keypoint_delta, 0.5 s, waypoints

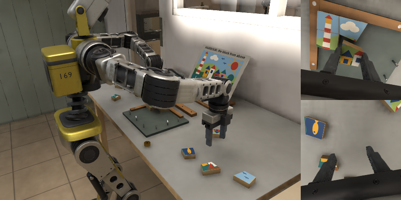R 217 523 764, 0 100 0, 80 0 59, 65. L 3 528 1110, 0 100 0, 49 0 -87, 42. Base. Camera 601, -2 42 91, 100 5 0

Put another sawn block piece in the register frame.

R560500377504500493496500503 L500504497498500502502500494 B500500500
